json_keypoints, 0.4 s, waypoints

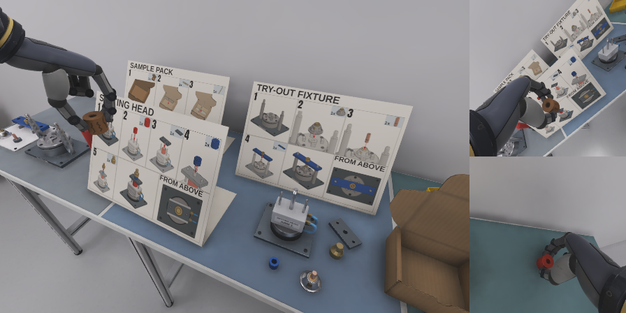R 510 -783 24, 0 0 -100, 57 -82 0, 24, tips 15 27 124, 23 66 125, 6 67 125, -10 40 62, -21 40 55. L 465 270 332, 0 0 -100, -86 51 0, 25, tips 16 -25 124, 24 -66 125, 6 -66 125, -10 -43 56, -22 -42 51. Base. Camera 135 5 533, 77 5 -64, 6 -100 0
{"right": {"points": [510.2, -783.4, 143.8, 497.6, -764.8, 23.9, 522.8, -801.3, 23.8], "thumb": [15.1, 26.8, 123.9], "index": [23.4, 65.9, 125.1], "middle": [6.1, 66.6, 124.7], "ring": [-9.7, 40.2, 61.6], "little": [-20.9, 39.8, 55.4]}, "left": {"points": [465.3, 269.8, 451.5, 445.5, 281.4, 331.6, 484.3, 258.3, 331.5], "thumb": [15.8, -25.4, 124.1], "index": [24.1, -65.5, 125.3], "middle": [6.0, -65.6, 124.9], "ring": [-10.4, -42.9, 56.0], "little": [-22.0, -41.9, 50.9]}, "base": [0.0, 0.0, 0.000]}

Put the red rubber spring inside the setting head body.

{"right": {"points": [510.4, -783.5, 156.4, 501.9, -770.9, 36.4, 518.9, -795.5, 36.4], "thumb": [16.1, 38.4, 120.5], "index": [22.5, 59.1, 123.4], "middle": [5.6, 61.9, 122.9], "ring": [-9.7, 41.0, 57.3], "little": [-21.0, 40.2, 52.9]}, "left": {"points": [465.3, 270.1, 451.5, 451.9, 277.8, 331.6, 477.9, 262.4, 331.5], "thumb": [17.0, -37.8, 121.0], "index": [23.4, -59.1, 123.3], "middle": [6.1, -60.1, 123.3], "ring": [-10.2, -42.8, 55.8], "little": [-21.6, -41.9, 50.8]}}
